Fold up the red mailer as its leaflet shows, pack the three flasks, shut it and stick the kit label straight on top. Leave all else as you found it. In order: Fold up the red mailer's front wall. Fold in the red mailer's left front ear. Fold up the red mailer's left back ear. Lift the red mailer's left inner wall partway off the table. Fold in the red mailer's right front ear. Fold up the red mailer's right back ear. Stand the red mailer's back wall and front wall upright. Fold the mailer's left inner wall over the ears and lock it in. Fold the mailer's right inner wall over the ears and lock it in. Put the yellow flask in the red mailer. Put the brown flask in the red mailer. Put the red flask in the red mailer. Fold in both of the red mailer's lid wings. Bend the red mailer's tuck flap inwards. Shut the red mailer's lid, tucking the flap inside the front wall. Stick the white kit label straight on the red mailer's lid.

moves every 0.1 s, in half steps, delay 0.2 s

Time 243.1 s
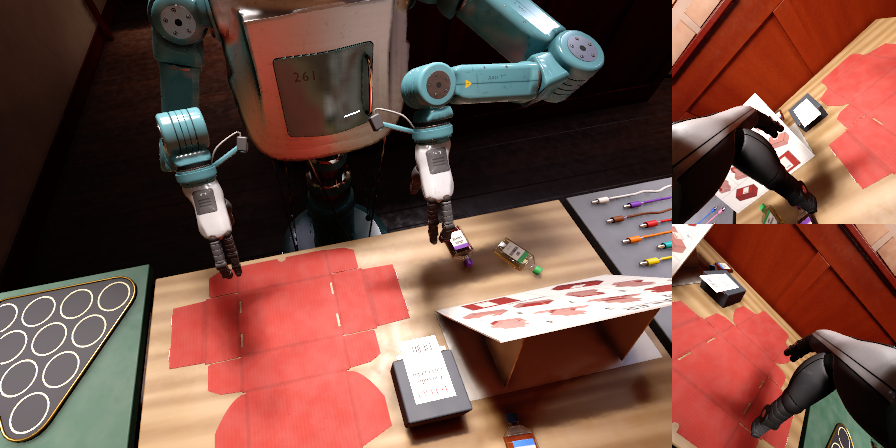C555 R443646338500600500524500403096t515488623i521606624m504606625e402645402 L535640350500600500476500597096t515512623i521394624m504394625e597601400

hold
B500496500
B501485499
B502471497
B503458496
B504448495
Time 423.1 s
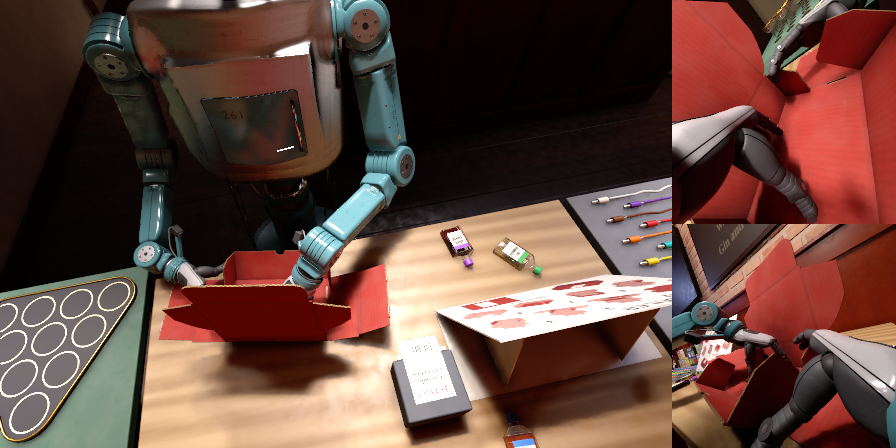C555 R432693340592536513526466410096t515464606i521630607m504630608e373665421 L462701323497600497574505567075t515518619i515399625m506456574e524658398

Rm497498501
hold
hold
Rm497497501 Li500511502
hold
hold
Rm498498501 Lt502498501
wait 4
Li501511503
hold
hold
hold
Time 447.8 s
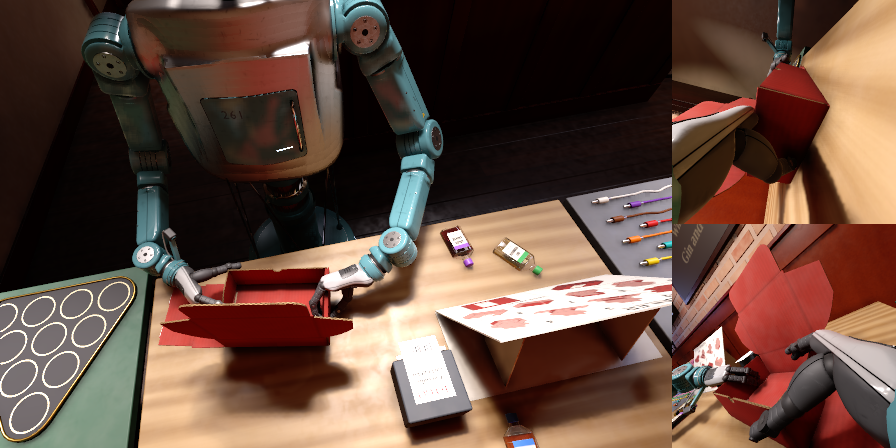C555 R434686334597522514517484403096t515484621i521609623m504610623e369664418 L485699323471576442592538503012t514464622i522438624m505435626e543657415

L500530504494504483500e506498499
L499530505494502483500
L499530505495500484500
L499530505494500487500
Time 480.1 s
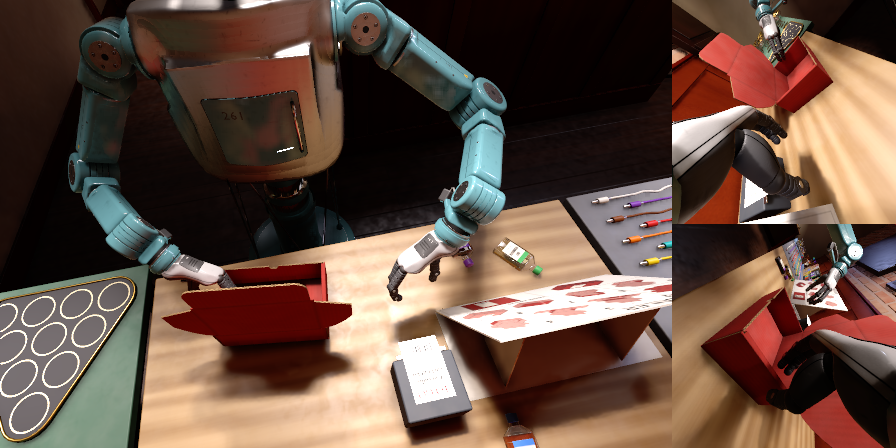C555 R426681324504592462600494497049t515516624i521581625m504579625e351650387 L538675331505598482590503543070t515496624i521410626m504410626e573629418

R406478519511536491500i500500499m500503500 L603502536508484502500
R404488535511536491500i500499500e433476575 L604502537509484504500
R408494544509536492500e435472586 L605502539509482504500
R410496548509534492500e436462591 L605502542509482504500
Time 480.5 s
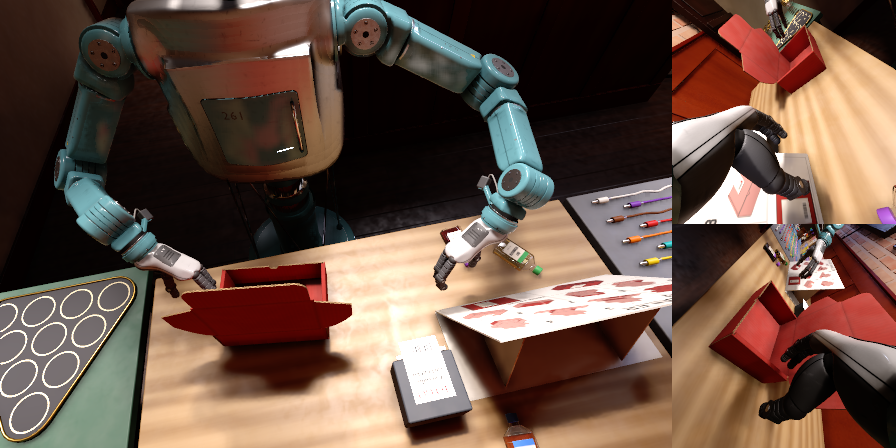C555 R408673328497596473596495472070t515504624i521589625m504589625e339645396 L563676340504599489584503555070t515496624i521410626m504410626e577621425

R409496551509534492500e439452593 L601502544509484504500
R412494551509534492500e449446597 L601504547508484502500
R415494556509532492500e466452602 L594512555508486502500
R415496561508530493500e489464612 L582522562508486502500
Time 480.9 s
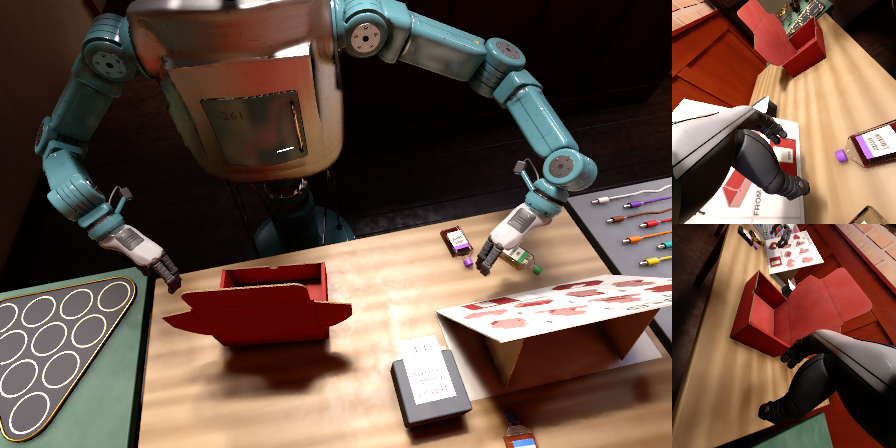C555 R389672339497598480585491448070t515504624i521589626m504589625e327635416 L585676349501600495576502565070t515496624i521410626m504410626e579617429

R416498562509530495500 L560544553505490501500
R417496564509532495500 L538562535504494500500
R418496566510530494500 L518548517
R418498569510528494500
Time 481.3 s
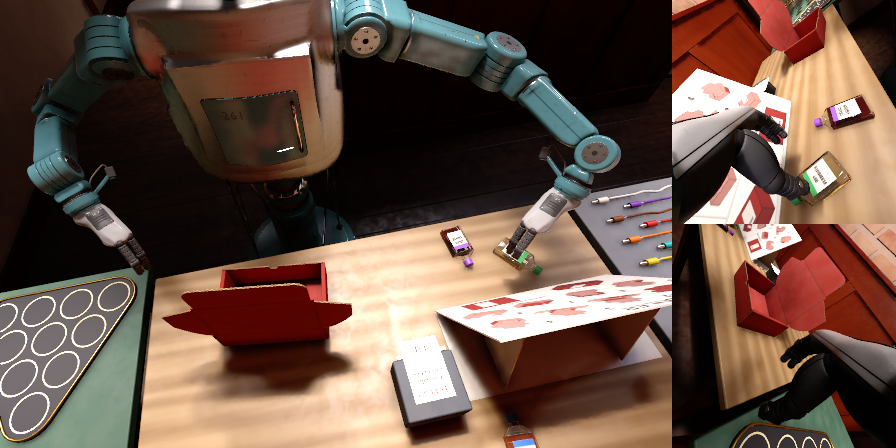C555 R374671350499599485573490432070t515504624i521589626m504589625e327629440 L598682360500600499571501570070t515496624i521410626m504410626e578619430

R421502571509528495500e553488599 L500502500
R426506575507528496500e573506589
R430510578507524496500e584520577
R438514575506520494500e578518560
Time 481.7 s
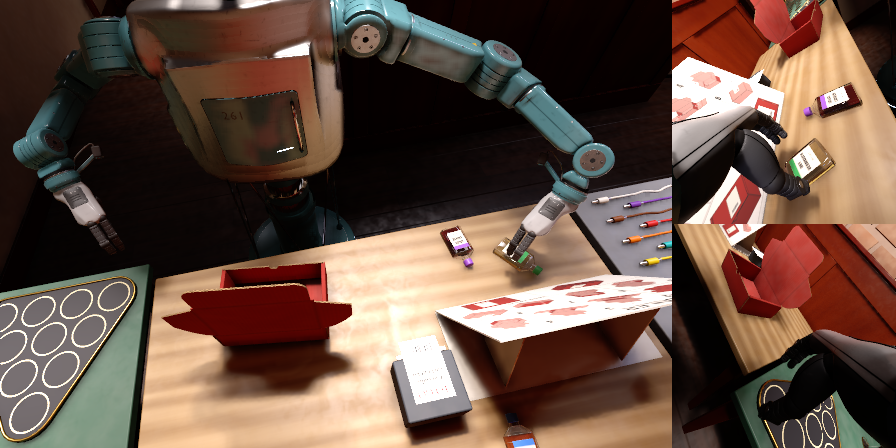C555 R355670367501600491554492416070t515504624i521589626m504589625e338626461 L599687361500600500571500571070t515496624i521410626m504410626e578620429

R464512548505514497500e549510534
R488506519
hold
hold
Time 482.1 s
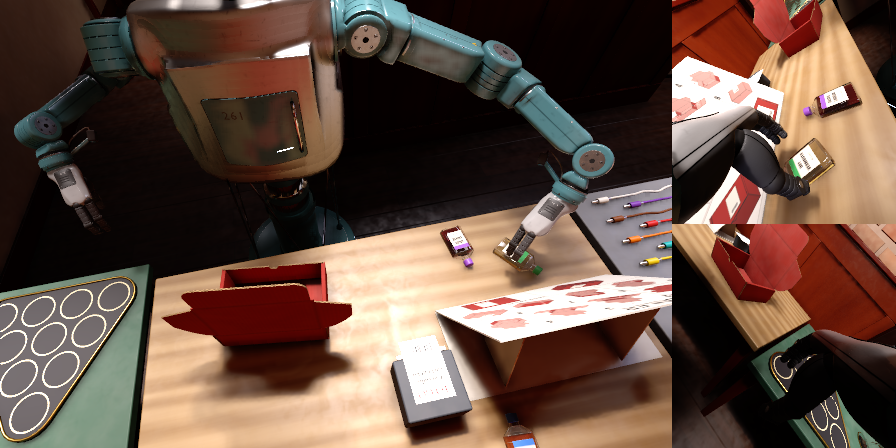C555 R347672378503600493545493411070t515504624i521589626m504589625e349629470 L599686361500600500571500571070t515496624i521410626m504410626e578620430

hold
hold
L500498500
L501498502
L501498502
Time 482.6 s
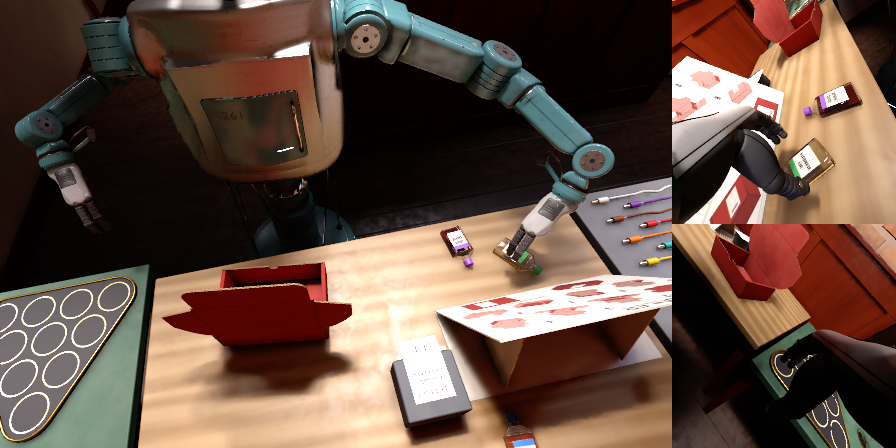C555 R347672378503600494545493411070t515504624i521589626m504589625e349629470 L599686361500600500571500571070t515496624i521410626m504410626e578620430

hold
hold
hold
L499528498t500496500i500504500m500505500
L499556498
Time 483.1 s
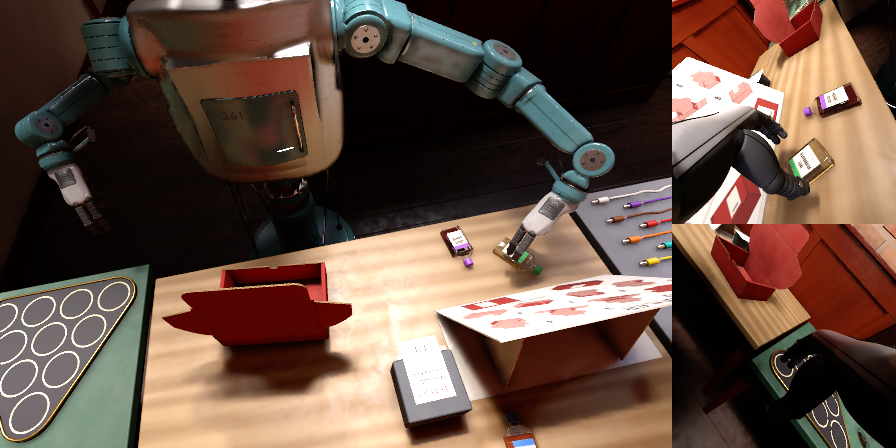C555 R347672378503600494545493411070t515504624i521589626m504589625e349629470 L600687361500600500571500571070t515496624i521411626m504410626e578620430

L499562498t500496500i500504500m500505500
L499550498500502500500t500496500i500504500m500505500
L498532501t500496500i500504500m500505500
L500520500t500496500i500504500m500505500
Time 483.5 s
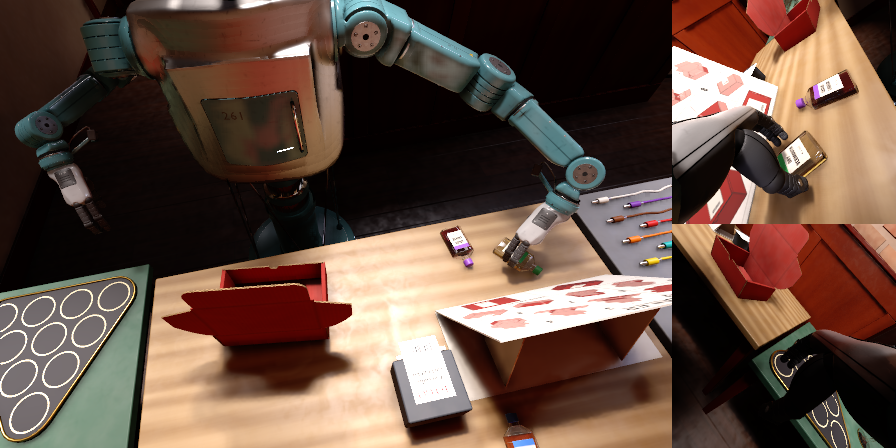C555 R347672378503600494545493411070t515504624i521589626m504589625e349629470 L599697361500600500571500570061t515491625i521415626m504416626e575627424

Lt500496500i500504500m500506500
Lt500496500i500504500m500500499
Lt500501500i500505500
L500500500i500501500m500501500
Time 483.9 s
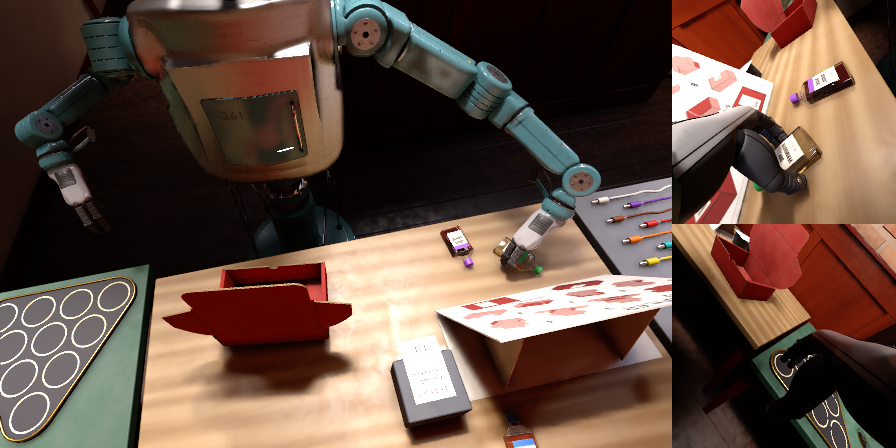C555 R347672378503600494545493411070t515504624i521589626m504589625e349629470 L599700361500600500571500570053t515488625i521420626m504421626e574628423

Lt500492499i500505499m500505499
Lt501482498i500509498m500507499
Lt501477497i500513498m500508499
hold
Lt501478496i500514498m501509498
L500498500
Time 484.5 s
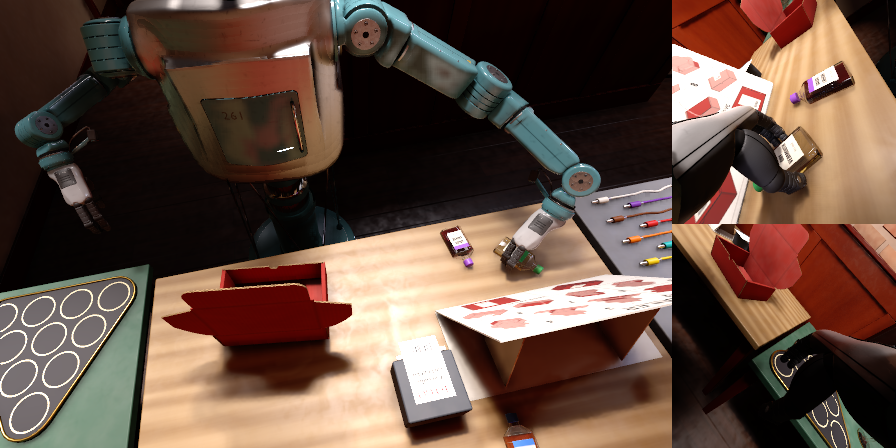C555 R347672378503600494545493411070t515504624i521589626m504589625e349629470 L599700361500600500571500570050t515487624i521422625m504422625e574628423

L500488500
L500472500
L501448502
L500426500
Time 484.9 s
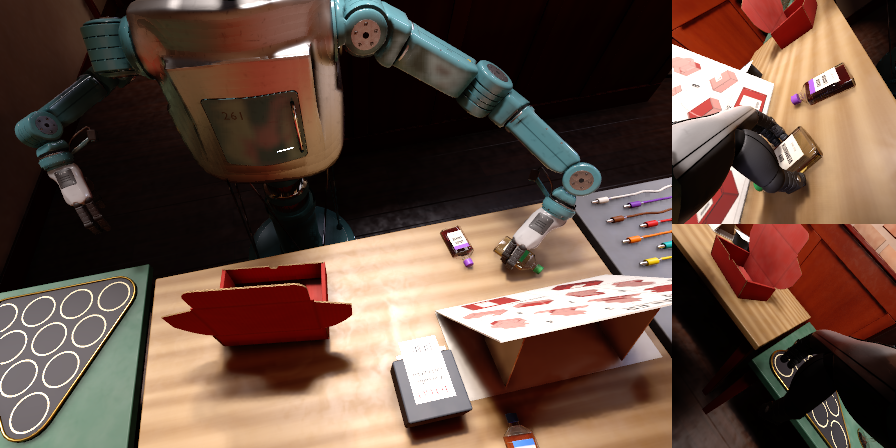C555 R347672378503600494545493411070t515504624i521589626m504589625e349629470 L599696361500600500571500570050t515487624i521422625m504422625e575627425

L500414500
L500420500
L500450500
L500482500
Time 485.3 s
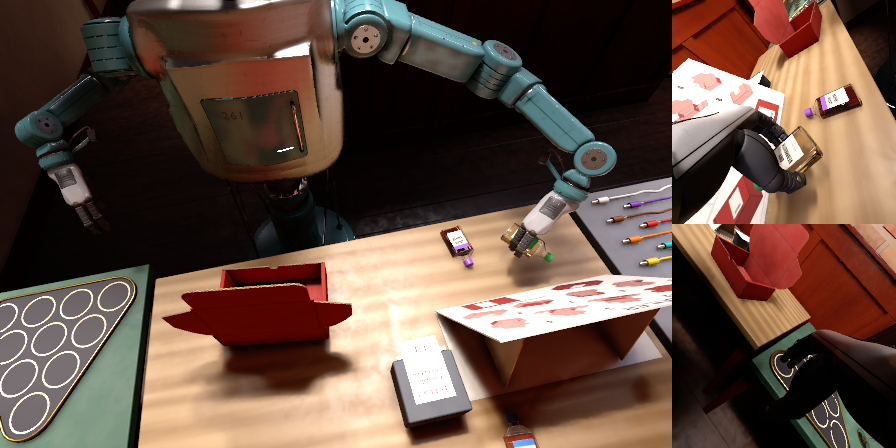C555 R347672378503600494545493411070t515504624i521589626m504589625e349629470 L599681361500600500571500570050t515487624i521422625m504422625e579617431

hold
hold
L473484493500518500500
L442470486500538500500
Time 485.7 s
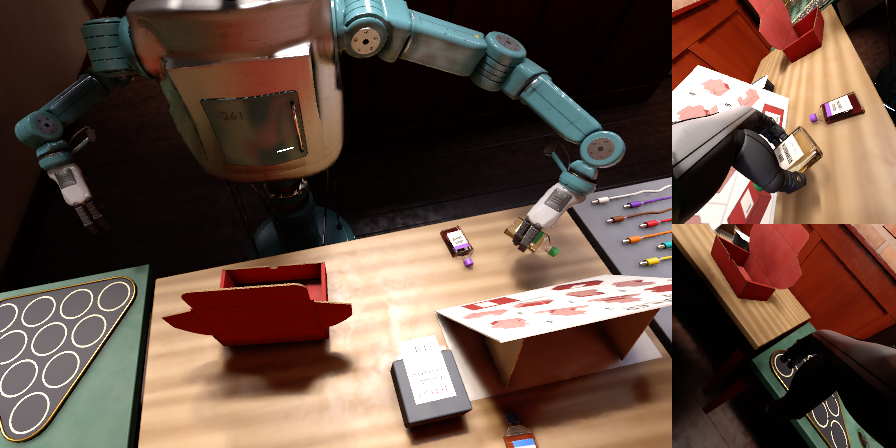C555 R347672378503600494545493411070t515504624i521589626m504589625e349629470 L599679361500600500572500569050t515487624i521422625m504422625e579616431

L419470482500542500500t502478496m500509498
L406484480501536502500e502494492
L398492478501528502500
L392496476500524500500
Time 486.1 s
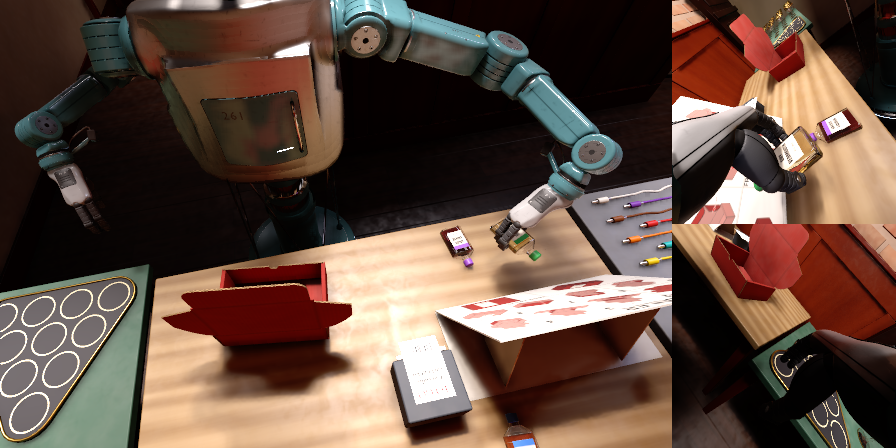C555 R347672378503600494545493411070t515504624i521589626m504589625e349629470 L581674357500600500589500546050t516487624i521422625m504422625e580615430

L389498476498520501500
L389498476498518501500
L389498476499516503500
L391498475499512503500
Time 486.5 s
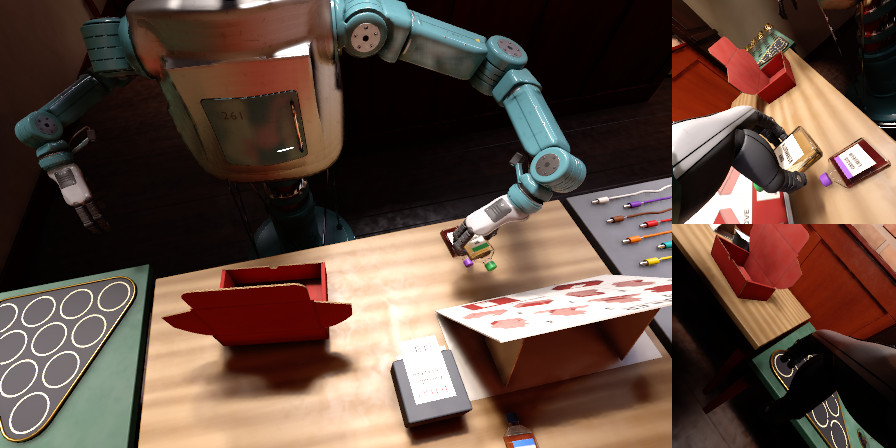C555 R347672378503600494545493411070t515504624i521589626m504589625e349629470 L558673352501600500595499532050t516487624i521422625m504422625e578618427

L391498475501512502500
L389496476500512500500
L389496476498510501500
L389498476498510501500
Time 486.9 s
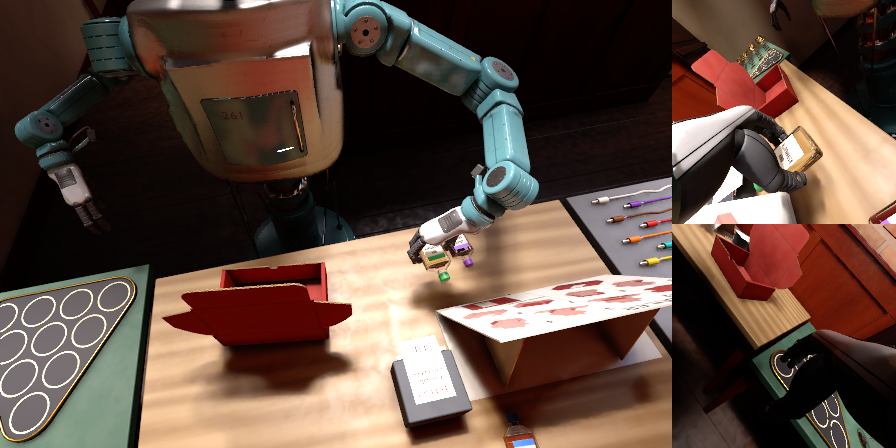C555 R347672378503600494545494411070t515504624i521589626m504589625e349629470 L537673347501600500597499525050t516487624i521422625m504422625e574627419

L389498476500510500500
L391498475501510502500
L391498475499508503500
L389498476498508501500
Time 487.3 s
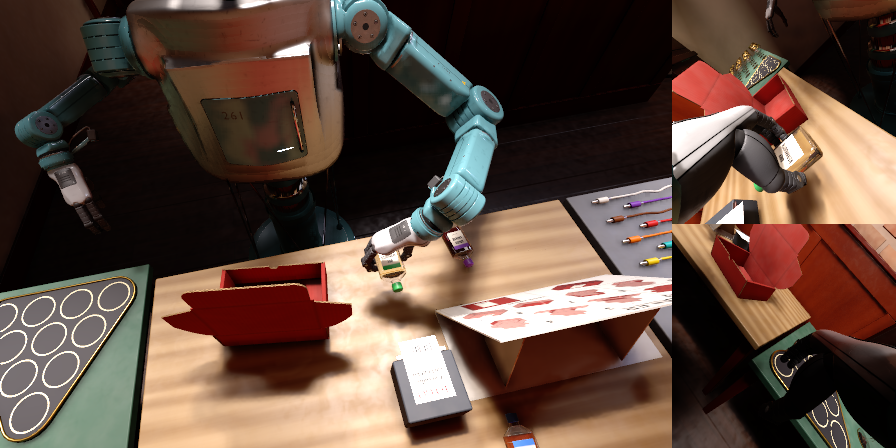C555 R347672378503600494545494411070t515504624i521589626m504589625e349629470 L511673341500600500599500517050t516487624i521422625m504422625e565635407

L389498476500508500500
L389498476500508500500
L389498476498508501500
L390498478498508501500
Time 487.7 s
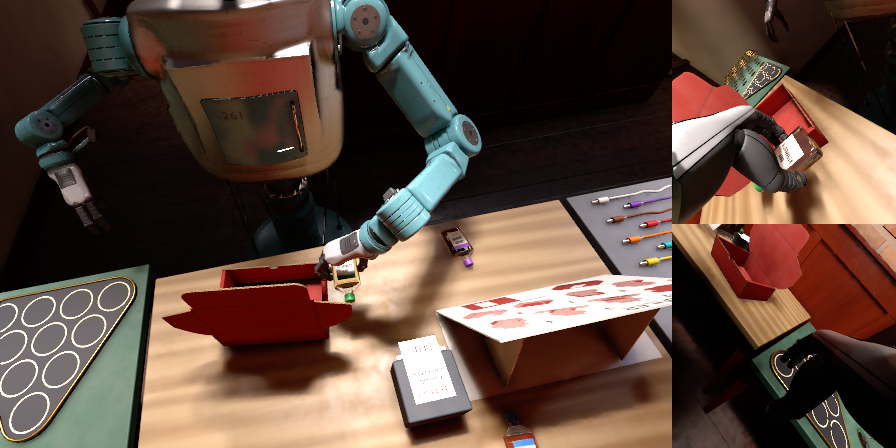C555 R347672378503600494545494411070t515504624i521589626m504589625e349629470 L487673336500600500599499511050t516487624i521422625m504422625e552641393

L392508476500506500500
L400518479500506500500
L438514486
hold
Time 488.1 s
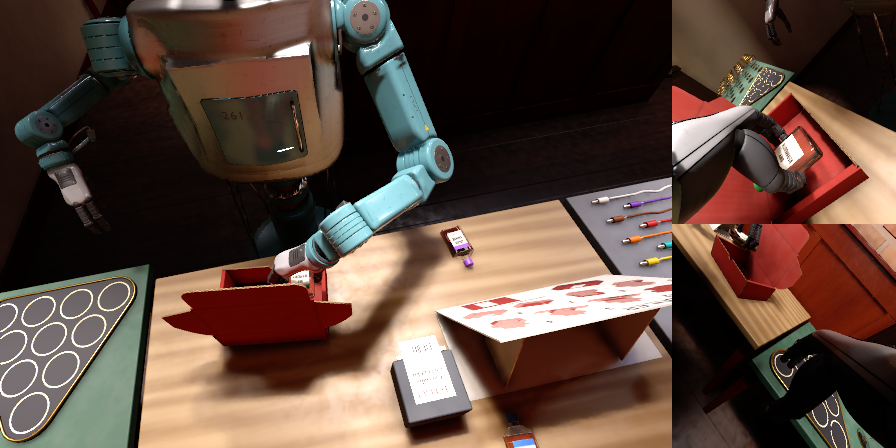C555 R347672378503600494545494411070t515504624i521589626m504589625e349629470 L465675331501600501600499506050t516487624i521422625m504422625e536644382

L500500500
L501500502499500503500
L500500500
hold
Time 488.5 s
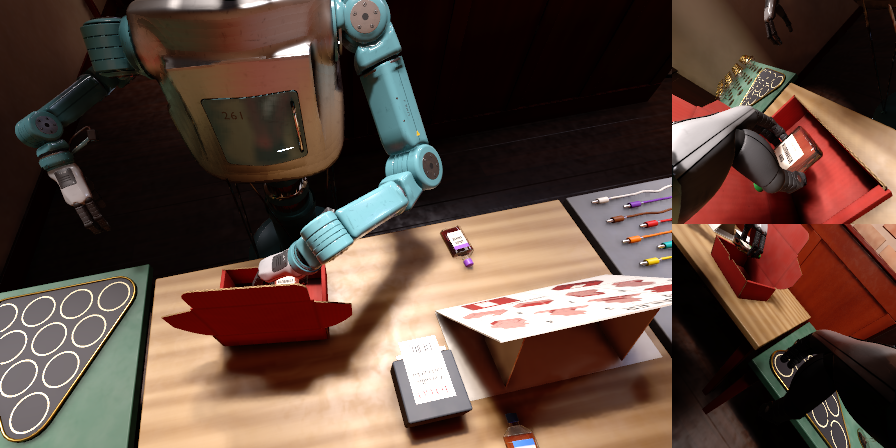C555 R347672378503600494545493411070t515504624i521589626m504589625e349629470 L464675331500600500600500506050t516487624i521422625m504422625e534644381

L502506499
L502540499
L500578500
L500596500
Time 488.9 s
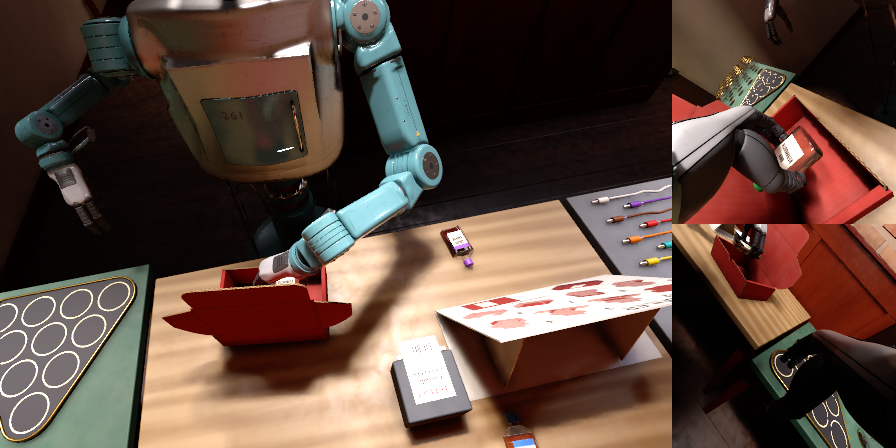C555 R347672378503600494545493411070t515504624i521589626m504589625e349629470 L464679330500600500600500506050t516487624i521422625m504422625e533645382

L500594500
L501566502
L501536502
L500514500
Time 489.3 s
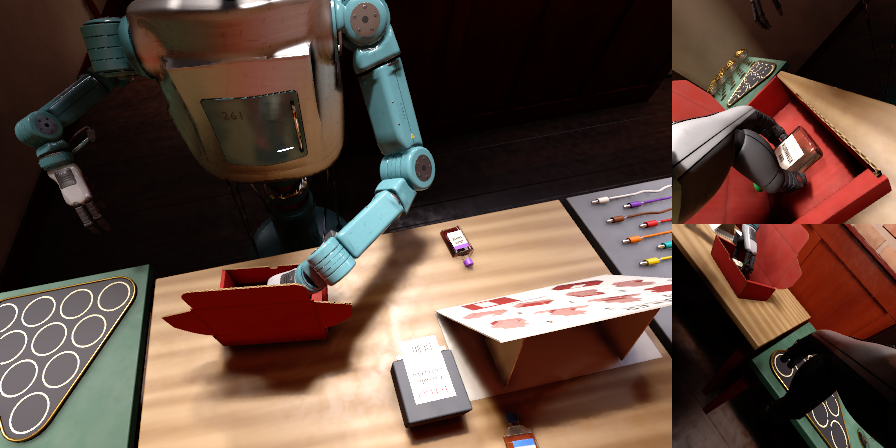C555 R347672378503600494545493411070t515504624i521589626m504589625e349629470 L465698330500600500600500506050t516487624i521422625m504422625e531649386

hold
hold
hold
hold
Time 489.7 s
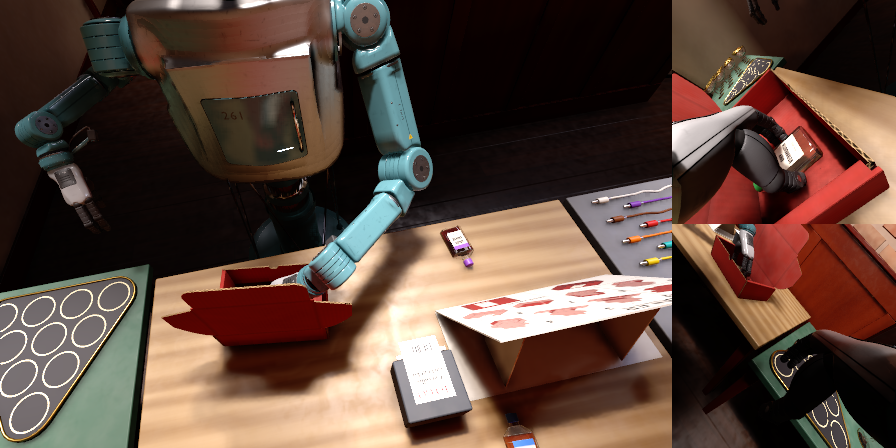C555 R347672378503600494545493411070t515504624i521589626m504589625e349629470 L465699330500600500600500506050t516487624i521422625m504422625e530650386

L500500500t501483498i499510499m500507499
Lt500494500i500503500m500502500
Lt500501500i500499500m500499500
Lt500501500i500499500m500499500
Lt500501500i500498500m500498500
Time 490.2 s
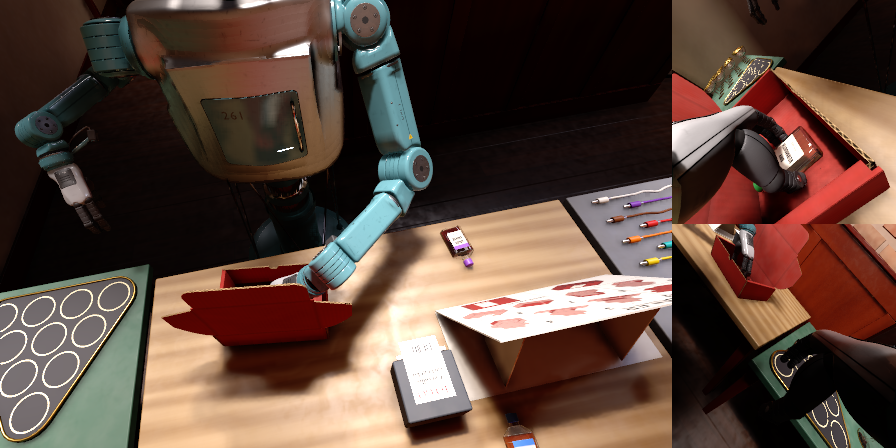C555 R347672378503600494545493411070t515504624i521589626m504589625e349629470 L465699330500600500600500506053t516489624i521420625m504420626e530650386

Lt500502500i500498500m500498500
Lt500505500i500494500m500494500
Lt500509500i500491500m500490500
Lt499507500i500492500
Lt499504500
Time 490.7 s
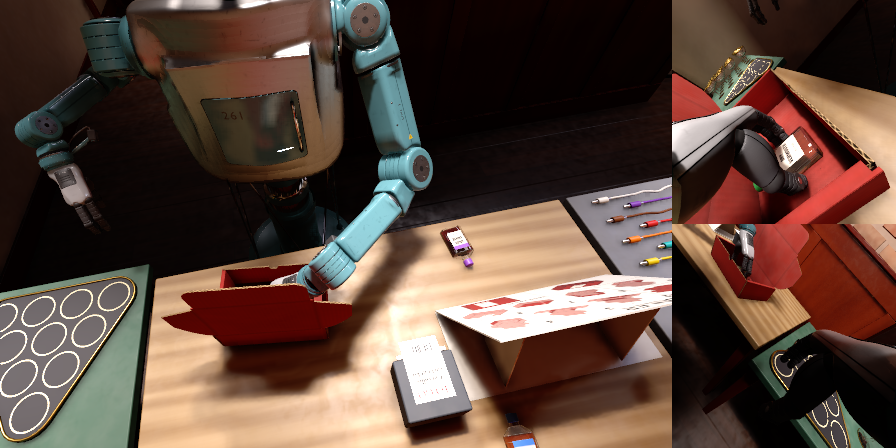C555 R347672378503600494545493411070t515504624i521589626m504589625e349629470 L464699330500600500600500506060t516492624i521416626m504417626e530650386

Lt499500500
hold
L500492500
L500454500
L500412500
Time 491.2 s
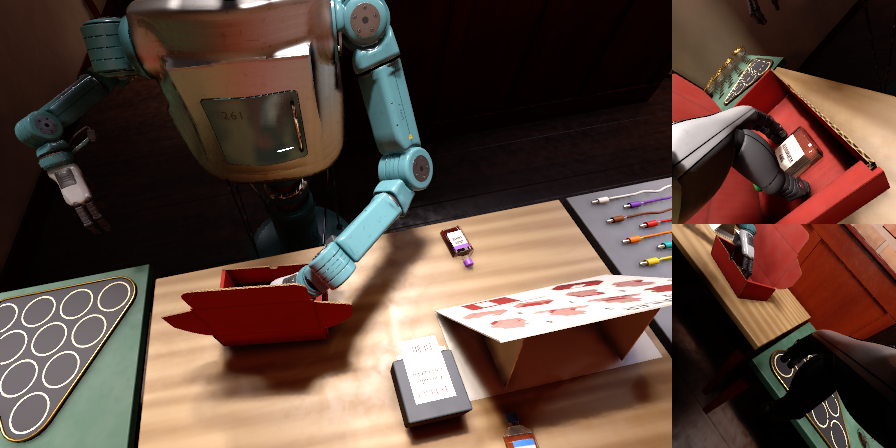C555 R347672378503600494545493411070t515504624i521589626m504589625e349629470 L464699330500600500600500506072t515497624i521410626m504410626e530650386

L509396504503498501500
L523406507507494500500
L555436518514488501500
L586464530520484502500
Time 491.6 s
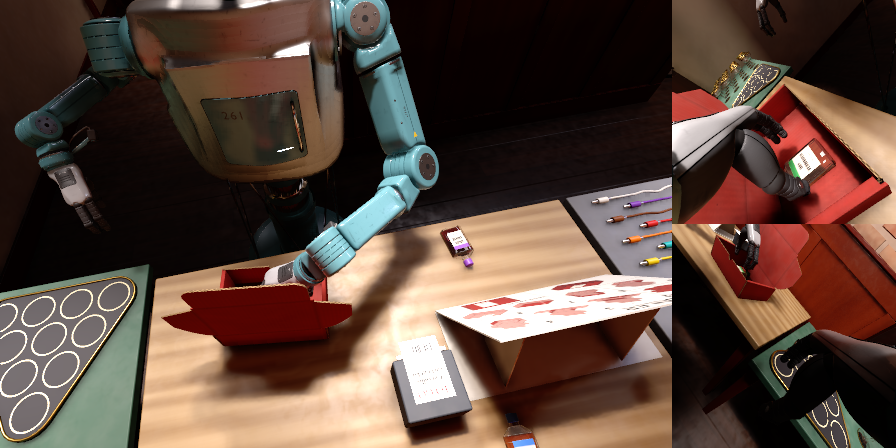C555 R347672378503600494545493411070t515504624i521589626m504589625e349629470 L466681331499600501600501507072t515497625i521410626m504410626e535645383

L603484538518486503500
L605494539514490503500
L604500540508492502500
L604500540507494500500
